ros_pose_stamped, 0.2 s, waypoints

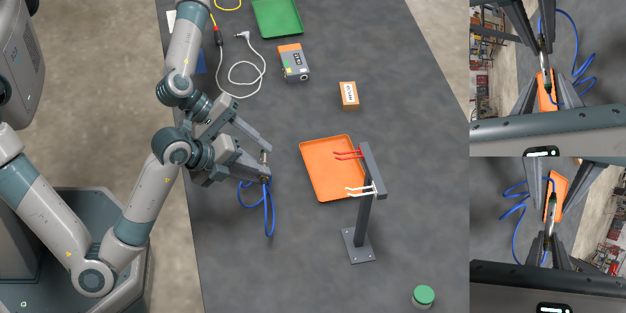R 684 -224 167, 72 21 -66, 64 16 75, 18. L 679 -153 154, 75 -30 -58, -64 -16 -75, 47. Camera 690 -1179 1429, -4 62 -78, 100 2 -4
right_pose: {position: {x: 0.6840, y: -0.2243, z: 0.1672}, orientation: {x: 0.556, y: 0.722, z: 0.334, w: 0.242}}
right_gripper: {position: 0.0176}
left_pose: {position: {x: 0.6794, y: -0.1533, z: 0.1541}, orientation: {x: -0.633, y: 0.625, z: -0.421, w: 0.177}}
left_gripper: {position: 0.0470}

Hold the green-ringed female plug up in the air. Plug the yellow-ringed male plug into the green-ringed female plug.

right_pose: {position: {x: 0.6901, y: -0.2180, z: 0.1771}, orientation: {x: 0.558, y: 0.722, z: 0.333, w: 0.239}}
right_gripper: {position: 0.0000}
left_pose: {position: {x: 0.6408, y: -0.0798, z: 0.1706}, orientation: {x: -0.635, y: 0.622, z: -0.423, w: 0.176}}
